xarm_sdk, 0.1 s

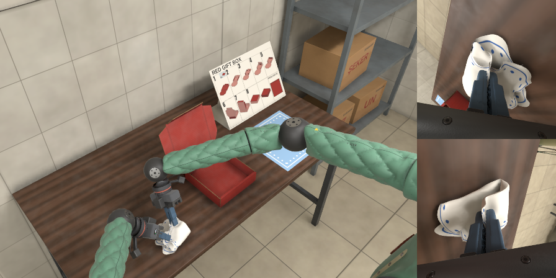R 806 169 48, -53 14 -84, -84 -24 49, 2. L 780 227 39, -27 -60 -76, 84 24 -49, 2. Base. Camera 128 654 1214, 53 -52 -68, -70 -71 0
right.set_servo_cartesian([805.9, 169.4, 48.5, 149.4, 14.1, -82.2])
right.set_gripper_position(16)
left.set_servo_cartesian([780.4, 227.2, 39.3, -147.3, 25.9, 121.6])
left.set_gripper_position(17)
base.move(0.0, 0.0, 0.0)

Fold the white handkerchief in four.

right.set_servo_cartesian([814.3, 170.7, 41.9, 148.8, 14.1, -82.4])
right.set_gripper_position(22)
left.set_servo_cartesian([787.3, 228.9, 33.6, -146.3, 25.7, 122.0])
left.set_gripper_position(9)
